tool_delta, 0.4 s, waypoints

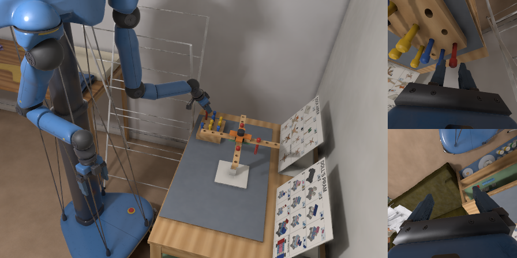R -326 1032 893, 11 99 -8, 58 0 81, 94. L 158 1107 1570, 45 85 27, -52 0 85, 33. Base. Camera 2004, 4 63 78, 100 -7 0

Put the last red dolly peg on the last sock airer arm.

R500500500 L501500503500500500467 B500500500
